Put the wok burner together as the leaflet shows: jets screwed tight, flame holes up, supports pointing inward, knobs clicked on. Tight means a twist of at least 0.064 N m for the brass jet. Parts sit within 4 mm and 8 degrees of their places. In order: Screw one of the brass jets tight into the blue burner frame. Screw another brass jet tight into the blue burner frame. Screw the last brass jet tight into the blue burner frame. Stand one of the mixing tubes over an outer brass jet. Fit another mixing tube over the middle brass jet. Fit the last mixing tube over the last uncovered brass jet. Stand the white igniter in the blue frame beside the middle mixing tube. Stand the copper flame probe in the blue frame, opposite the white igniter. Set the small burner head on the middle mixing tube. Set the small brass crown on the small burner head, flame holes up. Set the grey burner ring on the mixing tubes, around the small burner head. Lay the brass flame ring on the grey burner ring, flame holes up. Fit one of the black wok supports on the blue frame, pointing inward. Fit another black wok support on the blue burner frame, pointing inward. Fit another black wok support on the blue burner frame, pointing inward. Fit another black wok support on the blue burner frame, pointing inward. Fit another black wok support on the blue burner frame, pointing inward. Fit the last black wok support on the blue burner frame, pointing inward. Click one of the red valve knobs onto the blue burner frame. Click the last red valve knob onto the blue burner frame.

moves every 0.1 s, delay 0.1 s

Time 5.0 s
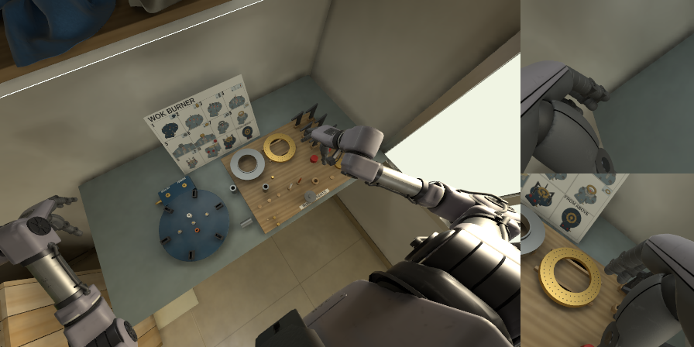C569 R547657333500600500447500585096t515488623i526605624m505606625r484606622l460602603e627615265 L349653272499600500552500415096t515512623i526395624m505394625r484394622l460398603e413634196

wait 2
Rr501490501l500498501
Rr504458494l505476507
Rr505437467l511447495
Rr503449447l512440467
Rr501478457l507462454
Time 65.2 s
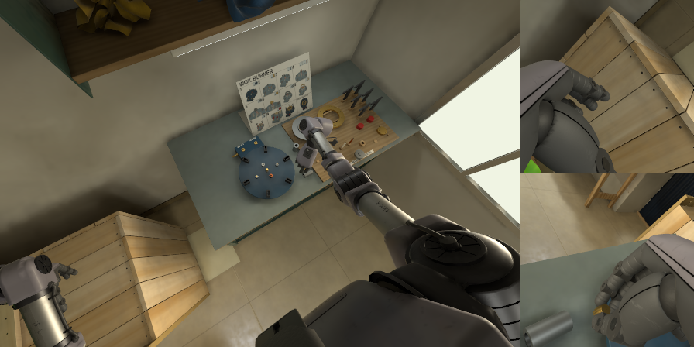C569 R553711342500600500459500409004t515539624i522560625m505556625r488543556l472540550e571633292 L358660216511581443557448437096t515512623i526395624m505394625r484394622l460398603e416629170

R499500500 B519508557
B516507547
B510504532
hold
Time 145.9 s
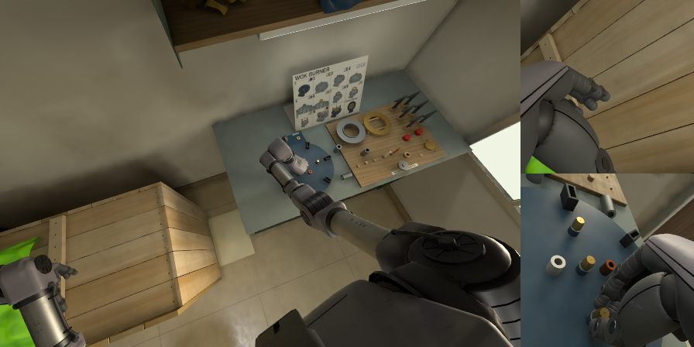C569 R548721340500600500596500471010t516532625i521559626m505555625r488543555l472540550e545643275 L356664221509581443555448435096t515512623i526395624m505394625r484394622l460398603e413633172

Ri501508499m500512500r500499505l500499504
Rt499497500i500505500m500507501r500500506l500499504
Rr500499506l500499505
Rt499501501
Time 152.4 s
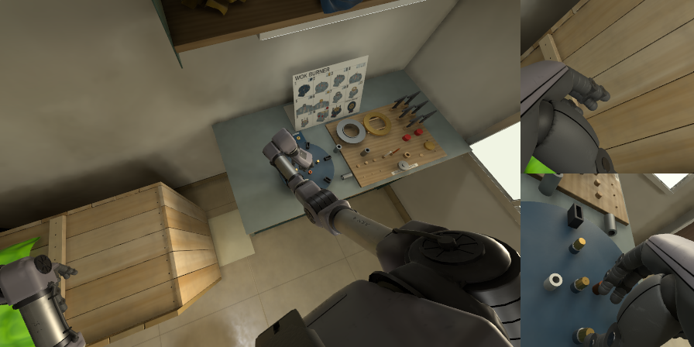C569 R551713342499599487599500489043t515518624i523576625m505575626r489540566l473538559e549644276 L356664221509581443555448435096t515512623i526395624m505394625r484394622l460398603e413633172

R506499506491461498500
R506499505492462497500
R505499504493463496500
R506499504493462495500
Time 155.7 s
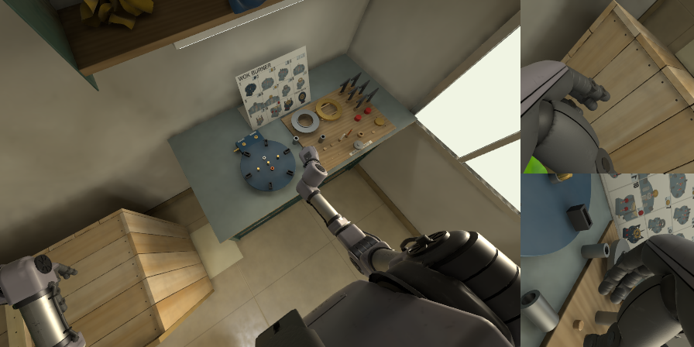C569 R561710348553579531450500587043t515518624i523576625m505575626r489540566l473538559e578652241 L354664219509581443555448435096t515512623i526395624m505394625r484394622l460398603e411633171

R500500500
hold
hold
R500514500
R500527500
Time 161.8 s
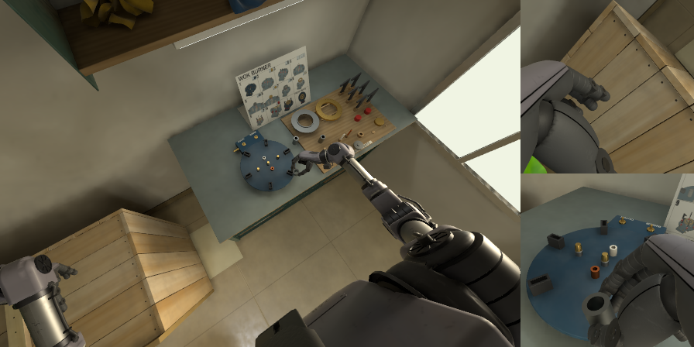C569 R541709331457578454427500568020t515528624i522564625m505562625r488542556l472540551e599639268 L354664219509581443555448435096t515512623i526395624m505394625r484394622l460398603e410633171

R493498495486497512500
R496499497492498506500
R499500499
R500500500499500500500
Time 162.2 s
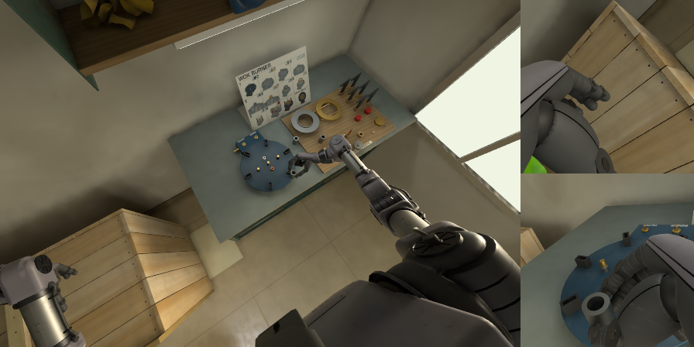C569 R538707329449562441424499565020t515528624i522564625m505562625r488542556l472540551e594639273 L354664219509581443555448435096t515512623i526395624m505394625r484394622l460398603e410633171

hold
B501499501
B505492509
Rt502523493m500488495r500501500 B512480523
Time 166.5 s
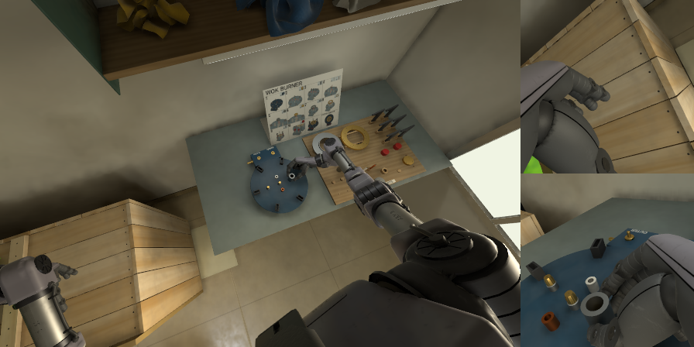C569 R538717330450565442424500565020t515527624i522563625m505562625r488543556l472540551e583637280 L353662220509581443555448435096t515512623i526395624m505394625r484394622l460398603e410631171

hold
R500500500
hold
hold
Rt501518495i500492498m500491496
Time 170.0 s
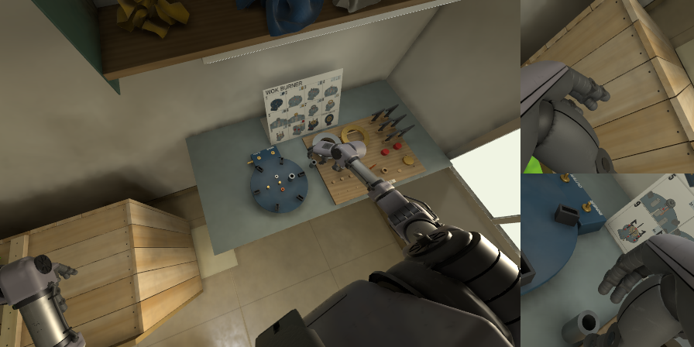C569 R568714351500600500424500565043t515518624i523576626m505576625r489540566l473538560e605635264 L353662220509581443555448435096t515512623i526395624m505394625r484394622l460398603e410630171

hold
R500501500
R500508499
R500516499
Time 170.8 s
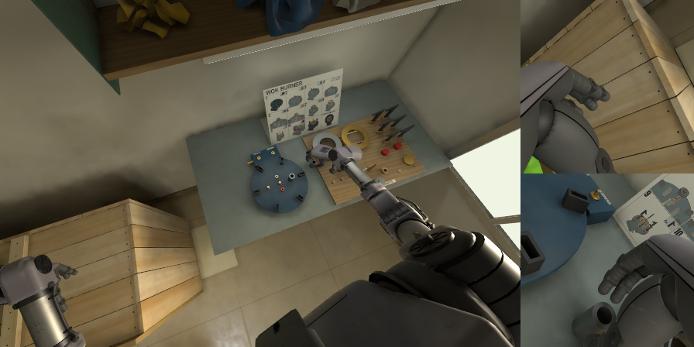C569 R568722351500600500424500565043t515518624i523576626m505576625r489540566l473538560e600638265 L353662220509581443555448435096t515512623i526395624m505394625r484394622l460398603e410630171

R500504500
hold
hold
Rt500502500i500498500m500498500
Rt500506500i499494500m500495500
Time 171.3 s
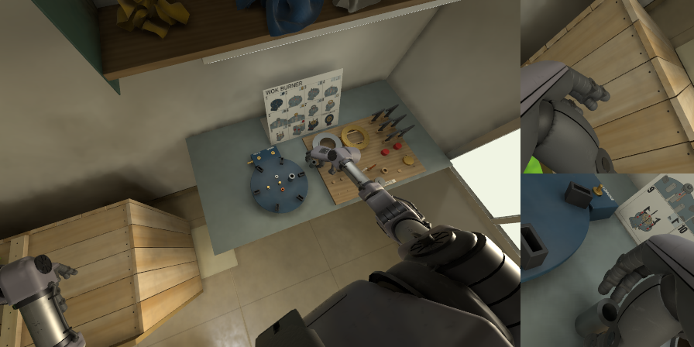C569 R568724351500600500424500565043t515518624i523576626m505576625r489540566l473538560e598638266 L353662220509581443555448435096t515512623i526395624m505394625r484394622l460398603e410630171

Rm500495500
Rt500505500i499494500m500495500
Rt500504500i499494500m500495500
Rt500504500i499494500m500495500
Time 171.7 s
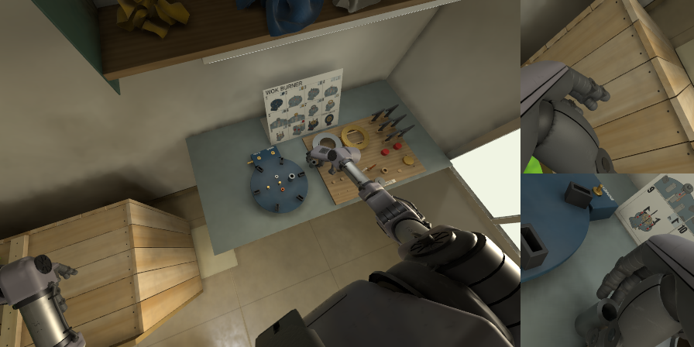C569 R568724351500600500424500565029t515525625i522568626m505569625r489540566l473538560e598638266 L353662220509581443555448435096t515512623i526395624m505394625r484394622l460398603e410630171

Rt500504500i499494500m500495500
Rt500505500i499494500m500495500
Rt500500499i500499500m500495500
Rt500503499i500496499m500499499
Rt501512497i499493498m500496498r500501499l500500499
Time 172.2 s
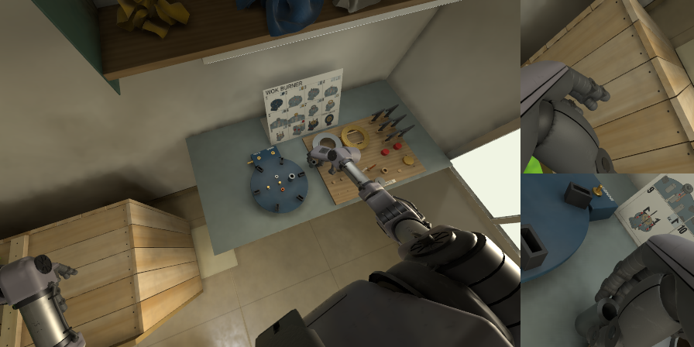C569 R568724351500600500424500565023t515525625i522564626m505563626r489540566l473538560e598638266 L353662220509581443555448435096t515512623i526395624m505394625r484394622l460398603e410630171

Rt502521495i499489497m500493497r500500497l500500497
Rt503526492i499487496m500490496
Rt503524492i499487495r500500497
Rt503524492i499486495m500489495r500500497l500500498
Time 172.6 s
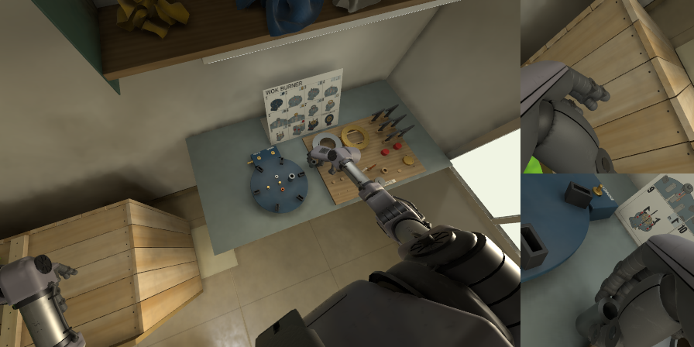C569 R568724351500600500424500565020t514528624i522563626m505563625r489540563l473538557e598638266 L353662220509581443555448435096t515512623i526395624m505394625r484394622l460398603e410630171

Rl500500498
Rr500500497l500500498
R500499500l500500498
R500493500r500501497l500501498
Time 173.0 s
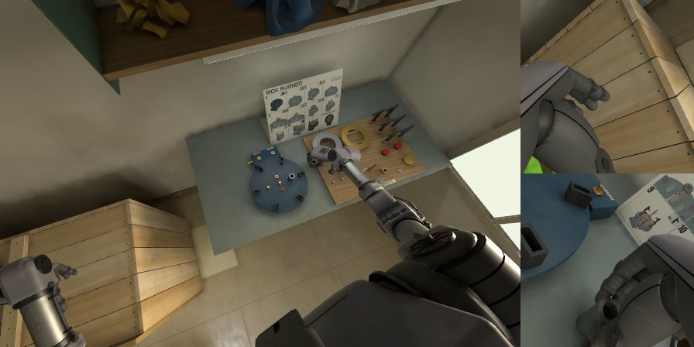C569 R568724351500600500424500565020t514528624i522563626m505563625r489540560l473538555e598638266 L353662220509581443555448435096t515512623i526395624m505394625r484394622l460398603e410630171

R500486500
R501474500
R499465499r500501499l500501498
R493456496
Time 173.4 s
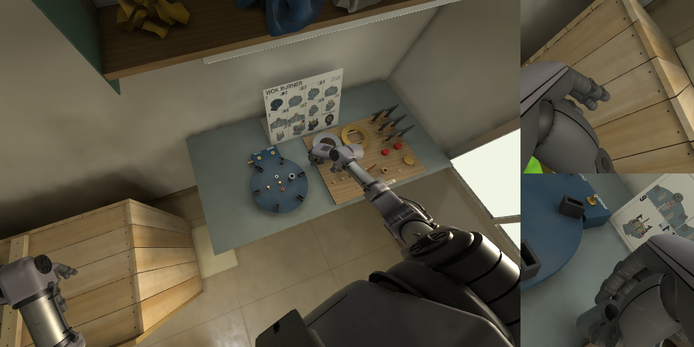C569 R568716351500600500424500565019t515528624i522561625m505563625r488541557l473539553e602637264 L353662220509581443555448435096t515512623i526395624m505394625r484394622l460398603e410630171

R483454490
R468466480i499488496r500501499l500501499
R454481472
R447491467
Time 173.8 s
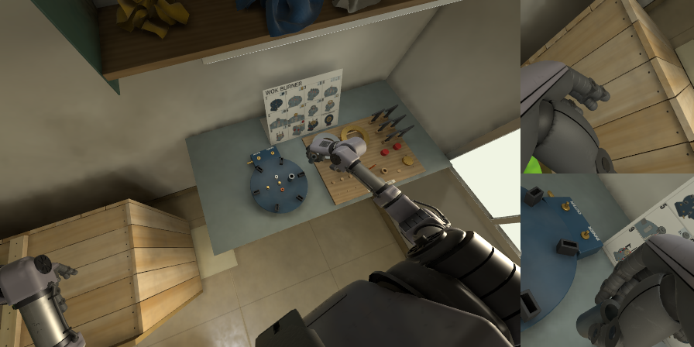C569 R559700345501600501424500565019t515528624i522561625m505563625r488542556l472540551e610633259 L354662220509582443555448435096t515512623i526395624m505394625r484394622l460398603e410630171

R448494468
R448494468
R449495469
R452498471
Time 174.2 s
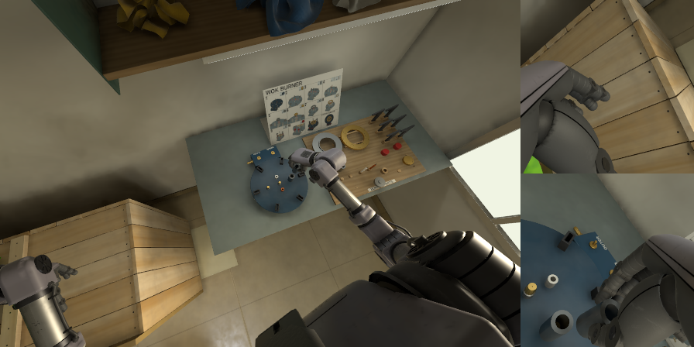C569 R537697332500600500424500565019t515528624i522561625m505563625r488543556l472540551e595644246 L353662220509581443555448435096t515512623i526395624m505394625r484394622l460398603e410630171

R460504475
R475513485
R488520493
R498516498
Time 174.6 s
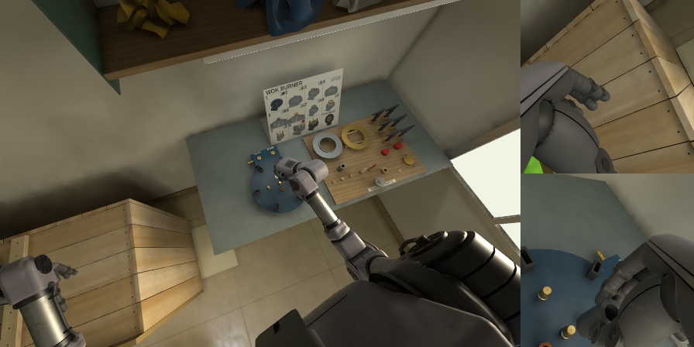C569 R522701323500600500424500565019t515528624i522561625m505563625r488543556l472540551e575650235 L353662220509581443555448435096t515512623i526395624m505394625r484394622l460398603e410631171

hold
hold
hold
R499505500501500499500
R499510499
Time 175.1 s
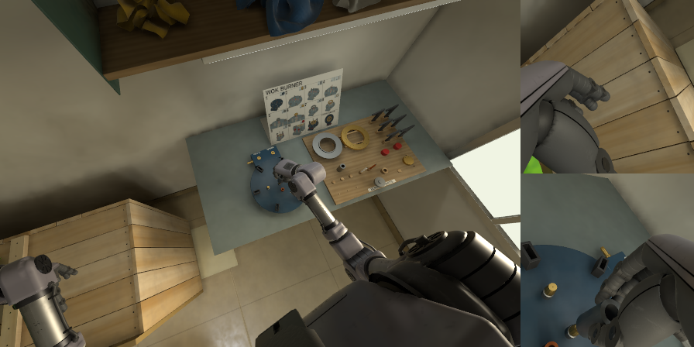C569 R522704323500600500424500565019t515528624i522561625m505563625r488543556l472540551e573651234 L353662220509581443555448435096t515512623i526395624m505394625r484394622l460398603e410630171

R498510498501500499500
R499506499501500499500
R500504499501500499500
hold
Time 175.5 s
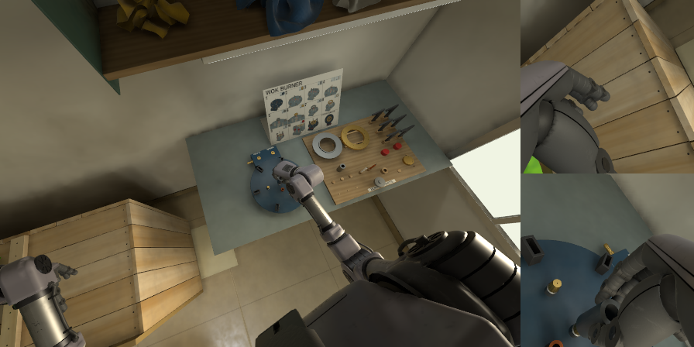C569 R522707322502600502424500565019t515528624i522561625m505563625r488543556l472540551e571651233 L353662220509581443555448435096t515512623i526395624m505394625r484394622l460398603e410630171

hold
hold
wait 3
R499502501
R500504501
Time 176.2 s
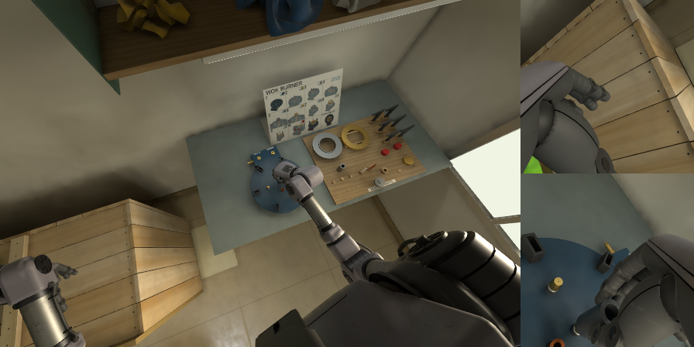C569 R522708322502600502424500565019t515528624i522561625m505563625r488543556l472540551e571651233 L353662220509581443555448435096t515512623i526395624m505394625r484394622l460398603e410630171

R500505500
R500506499
R500506499
R500506500
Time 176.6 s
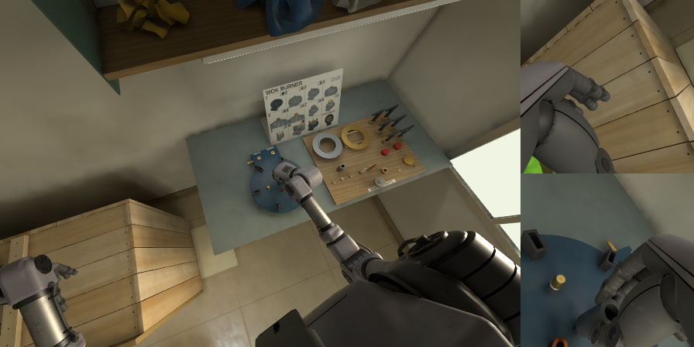C569 R522710322502600502424500565019t515528624i522561625m505563625r488543556l472540551e571651233 L353662220509581443555448435096t515512623i526395624m505394625r484394622l460398603e410630171

R500505501
R500506500
R500506500
R500506500
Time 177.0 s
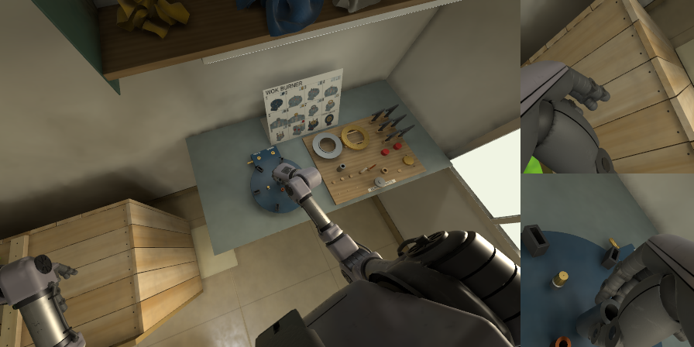C569 R522712322502600502424500565019t515528624i522561625m505563625r488543556l472540551e570651233 L353662220509581443555448435096t515512623i526395624m505394625r484394622l460398603e410630171

R500505500
R500505500
R500506499
R500505500
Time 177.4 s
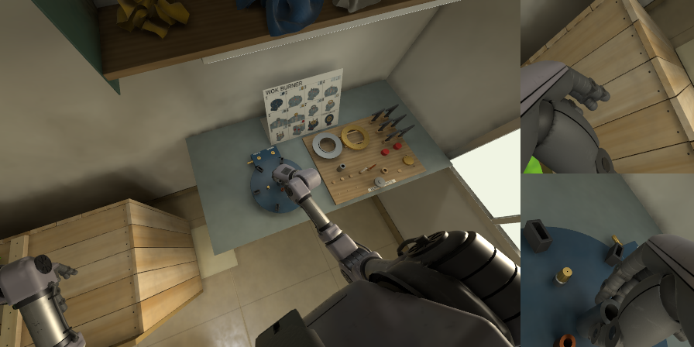C569 R522715322502600502424500565019t515528624i522561625m505563625r488543556l472540551e570651234 L353662220509581443555448435096t515512623i526395624m505394625r484394622l460398603e410630171

R500503500
R500500500
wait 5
Rt502516496i499493498m500493498
Rt501504499i500498499m500498499
Rt500499500i500501500m500501500
hold
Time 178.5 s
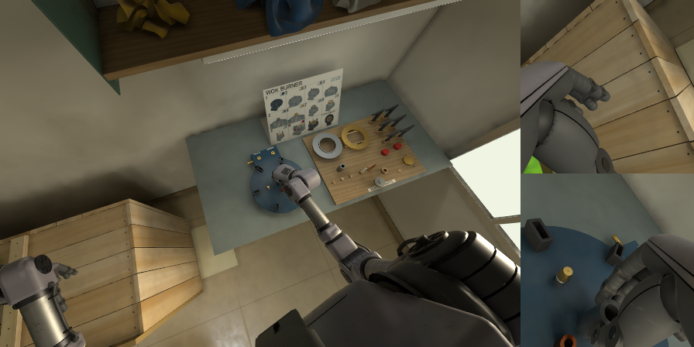C569 R522715322502600502424500565022t515527625i522562625m505564625r488543556l472540551e570651234 L353662220509581443555448435096t515512623i526395624m505394625r484394622l460398603e410630171

Ri500501500m500501500
Rt500499500i500501500
Rt500497500i500504500m500504500
Rt500493500i501509500m500508500r500499504l500499503
Rt500492500i501510500m500509500r500498506l500499504
Rt500496500m500506500r500497507l500499504
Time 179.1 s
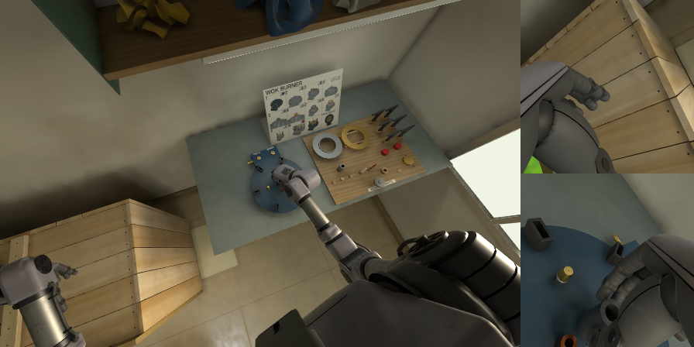C569 R522715322502600502424500565034t514522625i522569626m505571625r488542558l472540552e570651234 L353662220509581443555448435096t515512623i526395624m505394625r484394622l460398603e410630171

Rm500502500r500499505l500499505
Rr500500504
Rl500499504
R500499500
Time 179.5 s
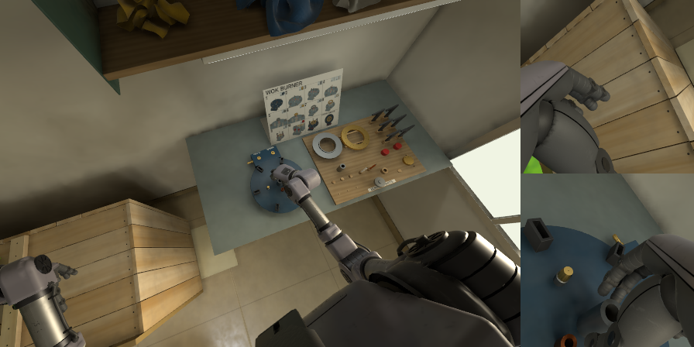C569 R522715322502600502424500565040t514519625i523574626m505574625r489540565l473538558e570651234 L353662220509581443555448435096t515512623i526395624m505394625r484394622l460398603e410630171

Rr500500501
hold
R500497500
R501489500
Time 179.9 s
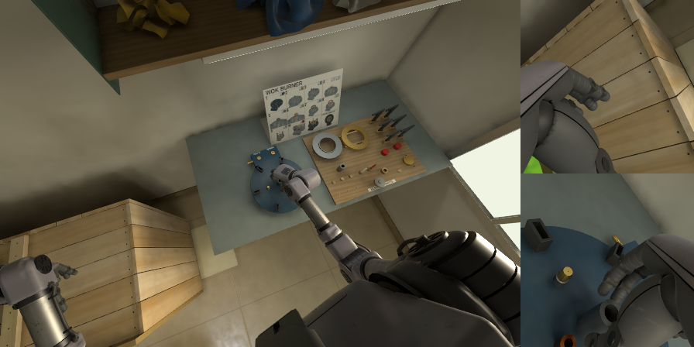C569 R522715322502600502424500565040t514519625i523574626m505574625r489540566l473538560e570651234 L353662220509581443555448435096t515512623i526395624m505394625r484394622l460398603e410630171

R506483501t501499500i500501500m500501500
R521482506
R537485511i500501500
R550490515m500501500
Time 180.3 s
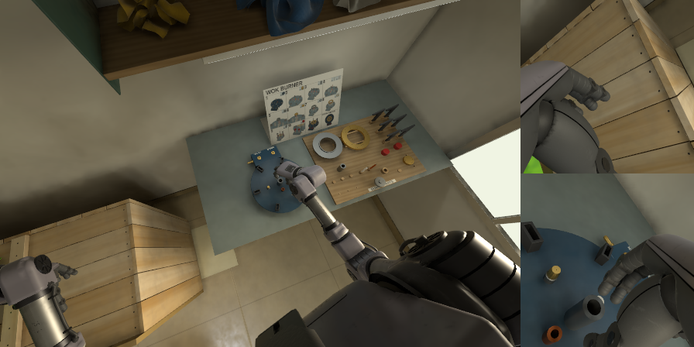C569 R530708324502600502424500565042t515518625i523575626m505575625r489540566l473538560e580649236 L353662220509581443555448435096t515512623i526395624m505394625r484394622l460398603e410630171

R557495516499500501500
R560497516
R561497517
R559497516
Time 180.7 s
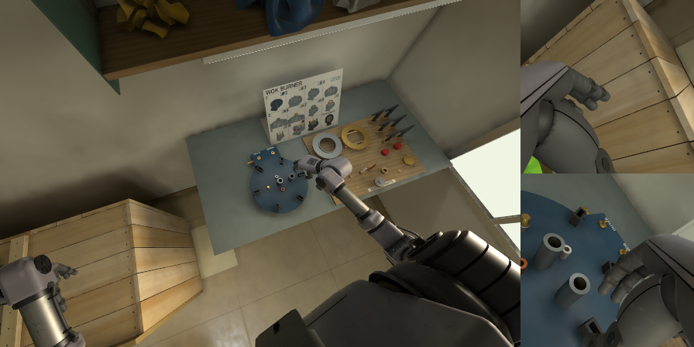C569 R551706330501600502424500565043t515518625i523575626m505576625r489540566l473538560e601642243 L354662220509581443555448435096t515512623i526395624m505394625r484394622l460398603e410630171

R559497517499500501500
R560497517
R558497517
R559498516
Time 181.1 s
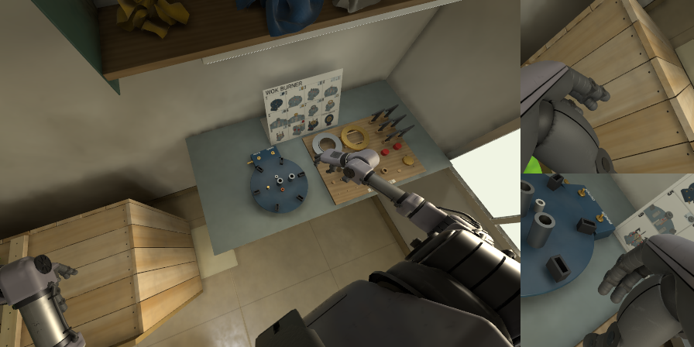C569 R576705337500600501424500565043t515518625i523575626m505576625r489540566l473538560e622625253 L353662220509581443555448435096t515512623i526395624m505394625r484394622l460398603e410630171

R557498516
R552502515
R541507512499500501500
R525516507
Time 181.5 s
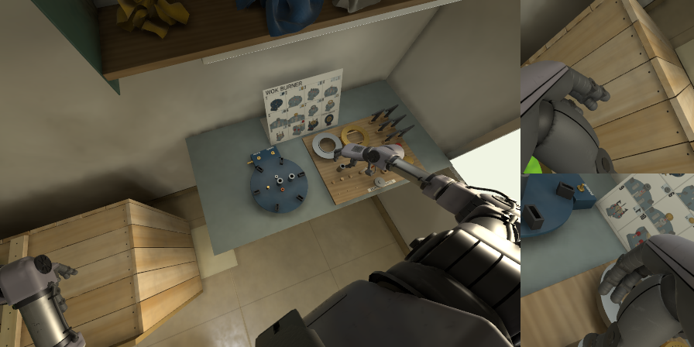C569 R600706344500600500424500565043t515518625i523575626m505576625r489540566l473538560e630609265 L353662220509581443555448435096t515512623i526395624m505394625r484394622l460398603e410630171

R509520502
R500515499
hold
hold
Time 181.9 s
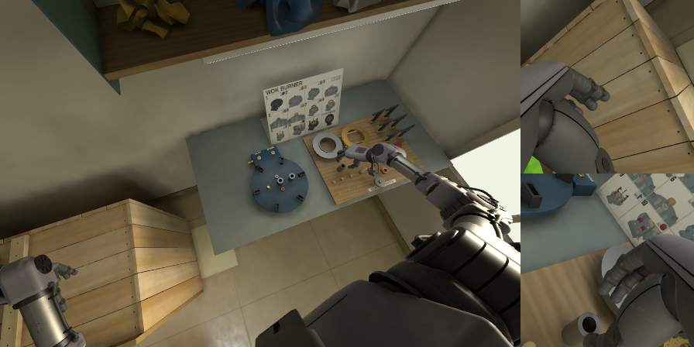C569 R603711344499600500424500565043t515518625i523575626m505576625r489540566l473538560e627615265 L353662220509581443555448435096t515512623i526395624m505394625r484394622l460398603e410630171

hold
R500508499
R501517499
R500521499
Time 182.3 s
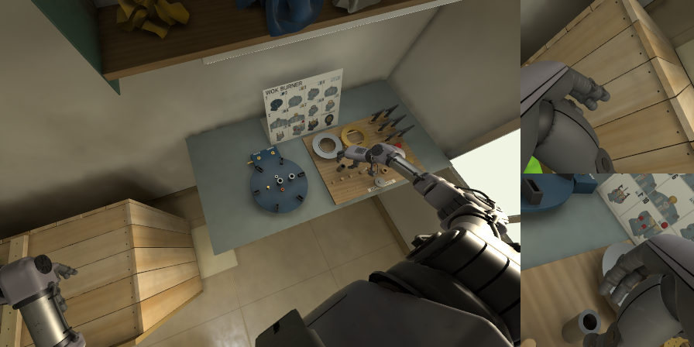C569 R603713344500600500424500565043t515518625i523575626m505576625r489540566l473538560e626616265 L354662220509581443555448435096t515512623i526395624m505394625r484394622l460398603e410630171

R500520500
R500515501
R500509500
hold
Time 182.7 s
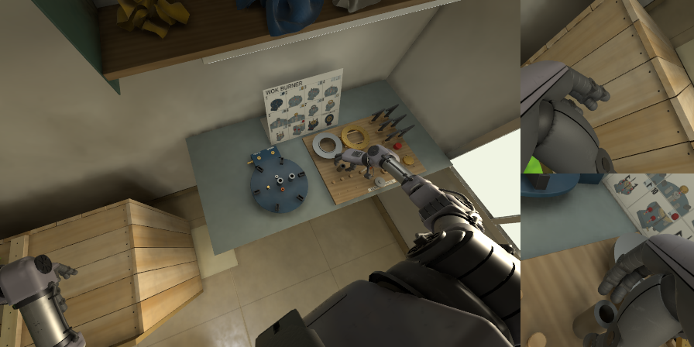C569 R603721344499600500424500565043t515518625i523575626m505576625r489540566l473538560e619623267 L353662220509581443555448435096t515512623i526395624m505394625r484394622l460398603e410630171

R500501500
Rt500502500i500498500m500498500
R500500500t500506500i499495500m500495500
Ri499495500m500495500
Rt500505500i499494500m500495500
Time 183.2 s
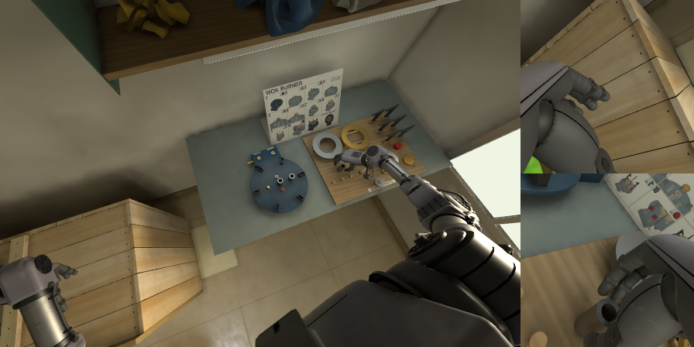C569 R603721344500600500424500565039t515520625i523573626m505574625r489540566l473538560e618623267 L353662220509581443555448435096t515512623i526395624m505394625r484394622l460398603e410630171

Rt500504500i499494500m500495500
Rt500504500i499494500m500495500
Rt500505500i499494500m500495500
Rt500505500i499494500m500495500
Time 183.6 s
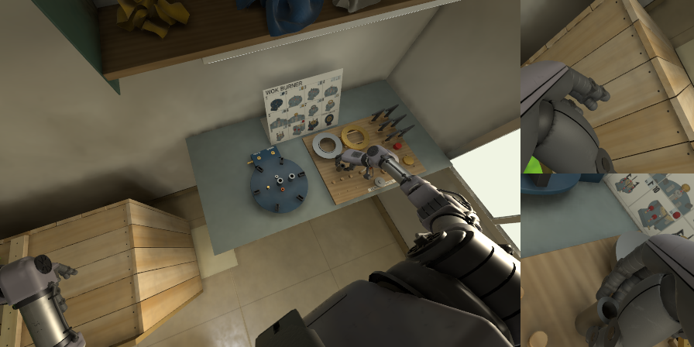C569 R603721344500600500424500565025t515526625i522565626m505567625r489540566l473538560e618623267 L353662220509581443555448435096t515512623i526395624m505394625r484394622l460398603e410630171

Rt500500499i500499500m500495500
Rt500502499i500497499m500499500
Rt501512497i499493498m500497498r500500499l500500499
Rt502521495i499489497m500494497r500500497l500500497
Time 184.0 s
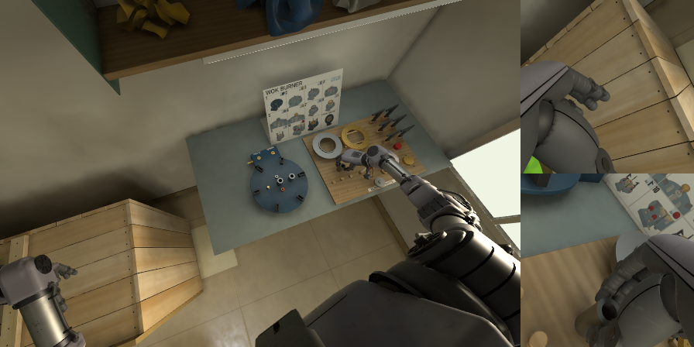C569 R603721344500600500424500565023t515526625i522564626m505563626r489540566l473538560e618623267 L353662220509581443555448435096t515512623i526395624m505394625r484394622l460398603e410630171

Rt502526492i499487496m500490496
Rm500490496r500500497
Ri499486495m500489495r500500497l500500498
Rl500500498
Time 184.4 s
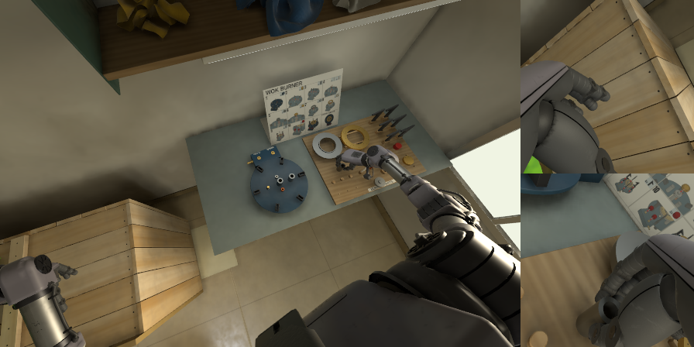C569 R603721344500600500424500565020t514529624i522563626m505564625r489540562l473538557e618623267 L353662220509581443555448435096t515512623i526395624m505394625r484394622l460398603e410630171

Rt504524492r500500497l500500498
R500499500l500500498
R500494500r500501497l500501498
R501486500
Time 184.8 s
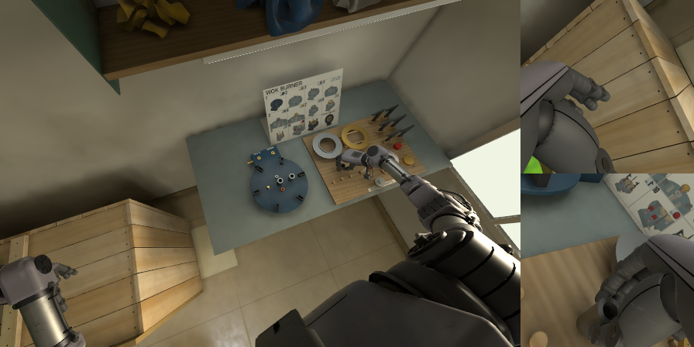C569 R603721344500600500424500565020t515528624i522563626m505563625r489540559l473538554e618623267 L353662220509581443555448435096t515512623i526395624m505394625r484394622l460398603e410630171

R501475501m500490496r500501498l500501498
R497466500
R480465497500499500500
R462470492500497500500r500501499l500501499
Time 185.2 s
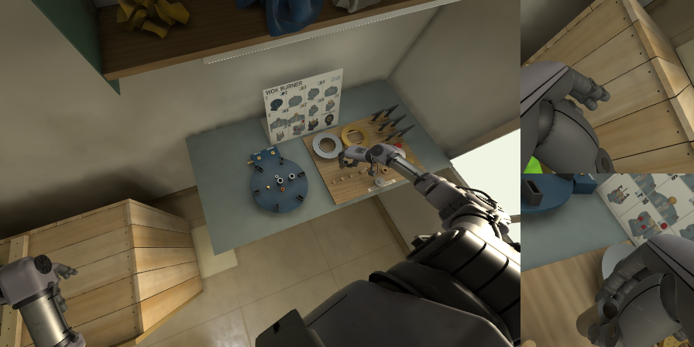C569 R602710344500600500424500565020t515528624i522563626m505563625r488542557l473539552e626615265 L354662220509581443555448435096t515512623i526395624m505394625r484394622l460398603e410630171

R447481489500496500500
R442490489500496501500
R440495488500496501500
R442496489500496500500
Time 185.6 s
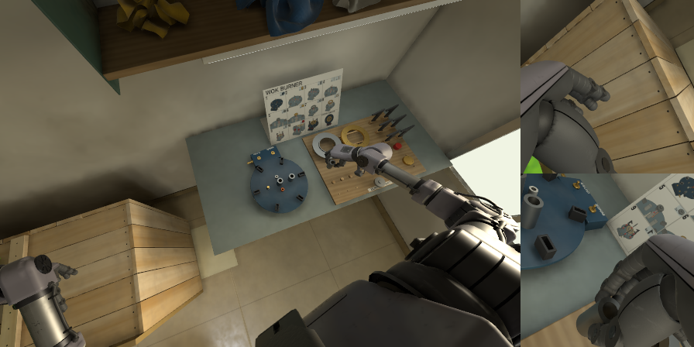C569 R580703340500600500420500561020t515528624i522563626m505563625r488542556l472540551e628615261 L353662220509581443555448435096t515512623i526395624m505394625r484394622l460398603e410630171

R441496489500496500500
R440496489500496501500
R441495488500496501500
R441495488500496500500
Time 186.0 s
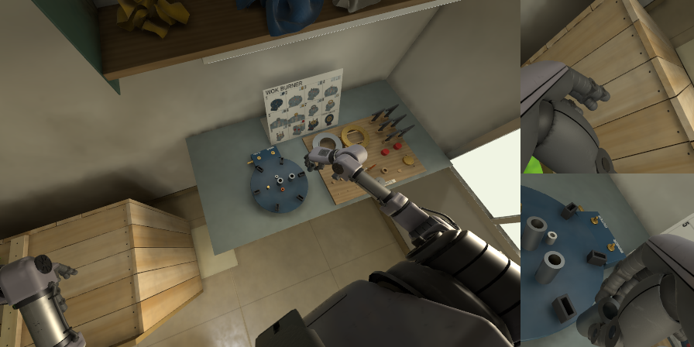C569 R556701335500600500417500556020t515528624i522563626m505563625r488542556l472540551e615631254 L353662220509581443555448435096t515512623i526395624m505394625r484394622l460398603e410630171

R441496489500496500500
R441496489500496500500
R446496490500496500500
R452496491500497500500
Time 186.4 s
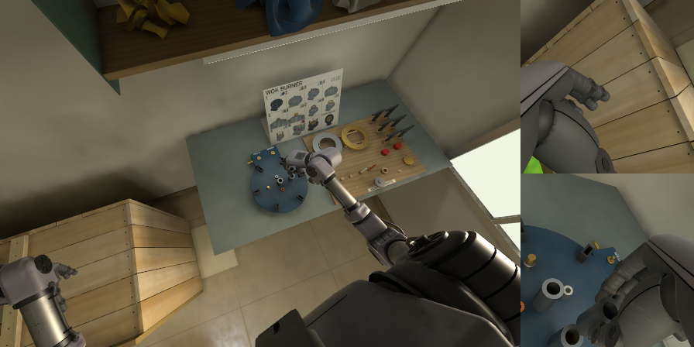C569 R531699331500600500414500551020t515528624i522563626m505563625r488542556l472540551e591646248 L353662220509581443555448435096t515512623i526395624m505394625r484394622l460398603e410631171

R462497493500497500500
R471498494
R484499496
hold
